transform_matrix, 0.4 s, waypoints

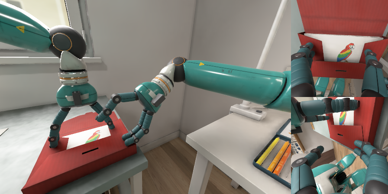R 407 70 809, -43 71 -56, 22 -52 -83, 78, tips 0 -50 146, 12 45 147, -12 45 146. L 448 179 767, -2 2 -100, 48 -88 -2, 126, tips 0 75 146, 12 -74 147, -12 -73 147. Base. Head 0 20. Camera 191 0 970, 94 0 -34, 0 -100 0
right matrix: 0.878 0.219 -0.426 0.407 0.474 -0.521 0.710 0.070 -0.067 -0.825 -0.561 0.809; gripper: 0.078; thumb: 0.000 -0.050 0.146; index: 0.012 0.045 0.147; middle: -0.012 0.045 0.146
left matrix: 0.880 0.476 -0.015 0.448 0.476 -0.879 0.017 0.179 -0.005 -0.022 -1.000 0.767; gripper: 0.126; thumb: 0.000 0.075 0.146; index: 0.012 -0.074 0.147; middle: -0.012 -0.073 0.147
base: 0.000 0.000 0.000
head: 0.002 0.348

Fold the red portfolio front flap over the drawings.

right matrix: 0.878 0.219 -0.426 0.406 0.474 -0.521 0.710 0.069 -0.067 -0.825 -0.561 0.805; gripper: 0.085; thumb: 0.000 -0.049 0.146; index: 0.012 0.055 0.146; middle: -0.012 0.051 0.146
left matrix: 0.883 0.468 -0.021 0.446 0.469 -0.883 0.012 0.181 -0.013 -0.020 -1.000 0.760; gripper: 0.117; thumb: 0.000 0.072 0.146; index: 0.012 -0.070 0.148; middle: -0.012 -0.072 0.148
